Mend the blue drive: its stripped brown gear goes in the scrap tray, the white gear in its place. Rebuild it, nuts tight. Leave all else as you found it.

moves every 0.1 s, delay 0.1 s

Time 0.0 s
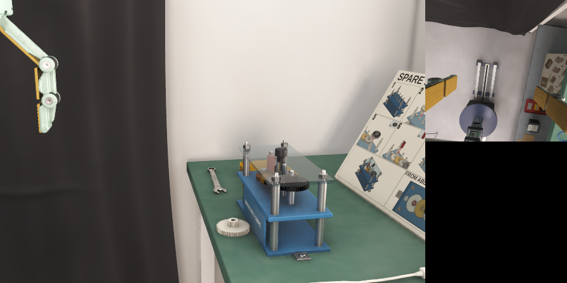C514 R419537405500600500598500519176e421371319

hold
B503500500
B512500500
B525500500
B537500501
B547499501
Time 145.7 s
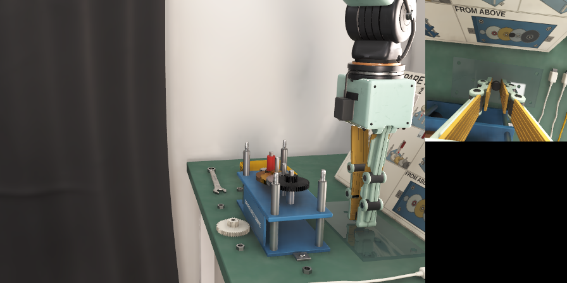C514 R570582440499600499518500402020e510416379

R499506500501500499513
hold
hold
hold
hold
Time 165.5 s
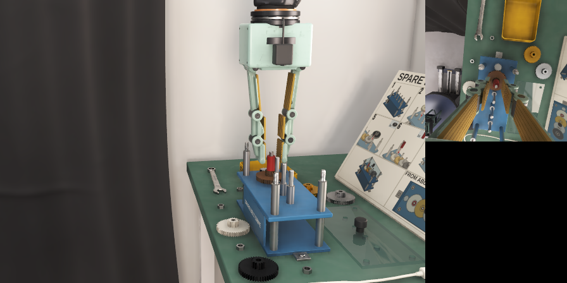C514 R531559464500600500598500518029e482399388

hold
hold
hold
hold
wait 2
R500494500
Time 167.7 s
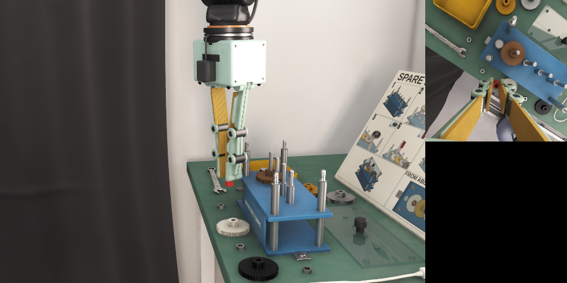C514 R509571457501600499547499412015e472396390

R498535499501531500500
R500525499501518500500
R500514499501507500500
R500507500501502500515
R500503500
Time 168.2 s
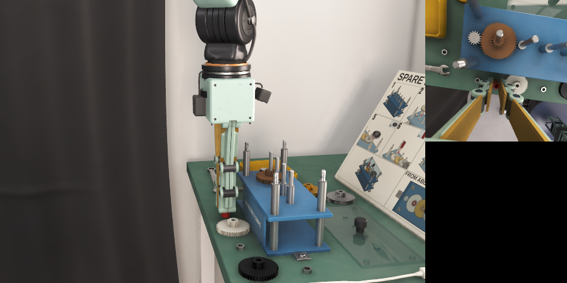C514 R508582457500600500518500402015e475403395

R500501501500500500500
hold
hold
hold
R500492500
R500482500500499500500
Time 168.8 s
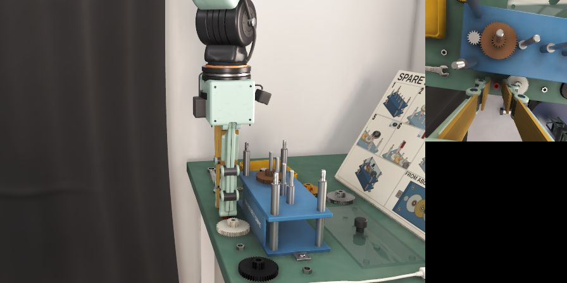C514 R508583457500600500518500402030e475403395

R500467499500493500500
R501458500500485500500
R503454501500474500500
R507454502499464500500
R517455505499460500500
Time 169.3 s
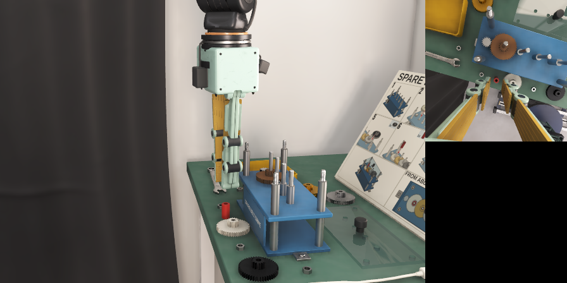C514 R509564457501600501544501410030e471391386

R528457508499459500500
R536464510499460501500
R539474511499461501500
R536485510499461500500
R528496508500459499500
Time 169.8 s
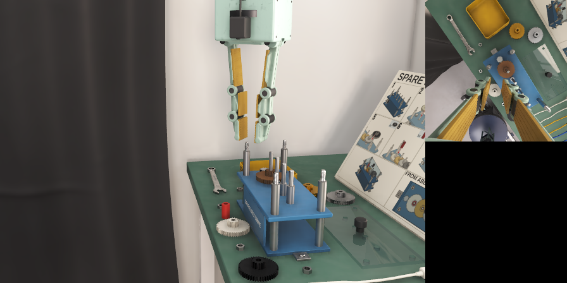C514 R524545462499600500592501461030e476390382

R518508505500461499500
R509523502500467499500
R503534501500477499500
R500541500501489499500
R500538500501497499500
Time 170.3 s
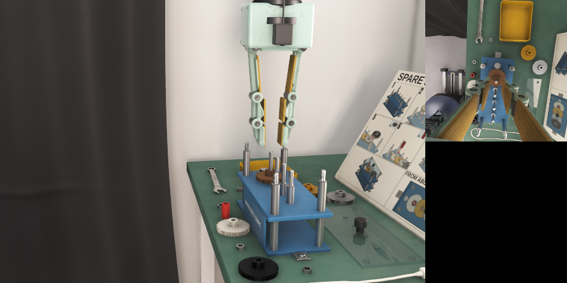C514 R531554464499600499598501517030e482398387

R500528500
R500517500
R499509499
R500504500501500500470
R500502500
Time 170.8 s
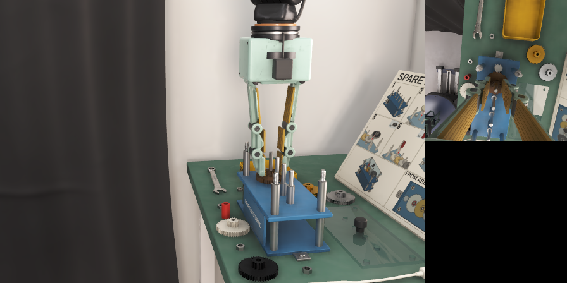C514 R531566464500600500598500518030e483403389

hold
hold
hold
hold
hold
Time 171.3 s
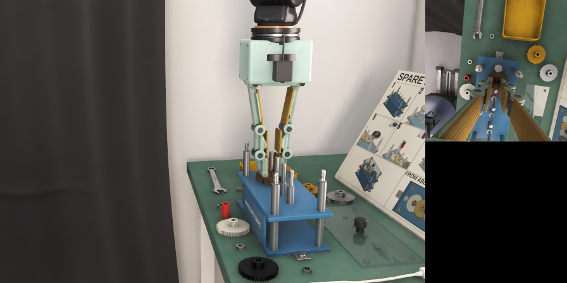C514 R531566464500600500598500518018e483403389

hold
R500493500
R500485500
R500476500
R500473500
R500472500499500500500
R500470501
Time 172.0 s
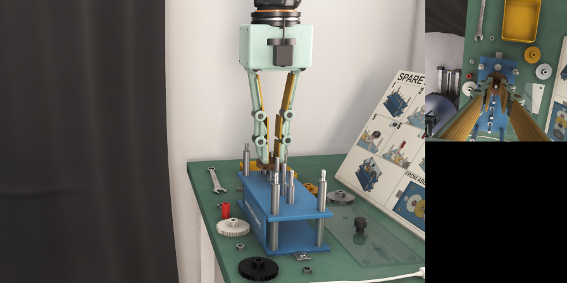C514 R531556464500600501598500518018e481396385

R500466507
R501464514
R502473528
R503487541
R504501551
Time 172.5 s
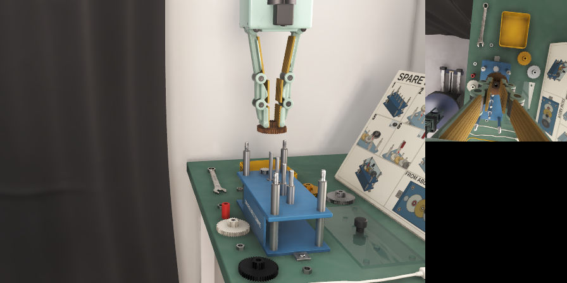C514 R531540471500600500598500518018e478396387

R505507556
R506520557
R505534557
R505545551
R504549545
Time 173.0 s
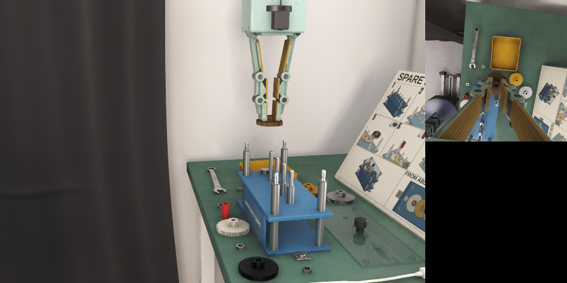C514 R533549499499600497598502518018e481426406

R503550532
R502550520
R501540509
R501527503
R500514500
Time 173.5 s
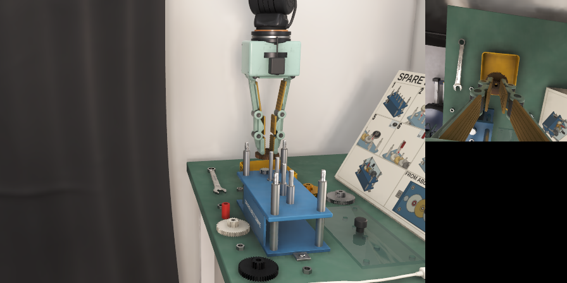C514 R534571511500600499598501518018e483444414

hold
hold
hold
R501501501
R502503501
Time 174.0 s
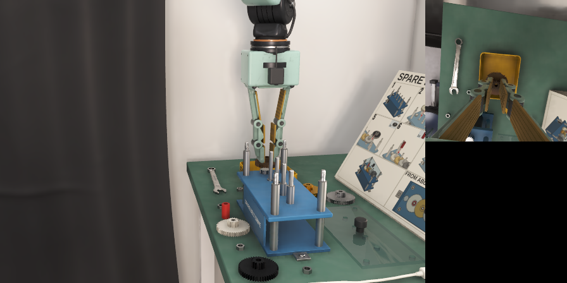C514 R534573511500600500598500518018e483444414

R501511501
R501520500
R500522501
R500517501
R500509500
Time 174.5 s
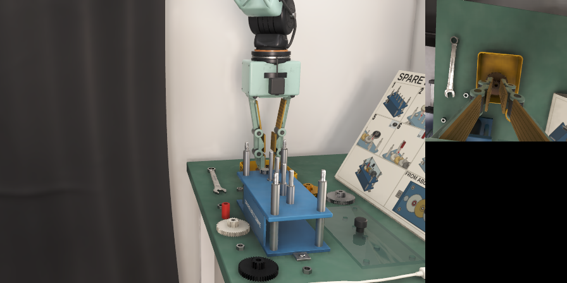C514 R534581511500600499598500518018e484450416

R500506500501500500512
R500503500
hold
hold
hold
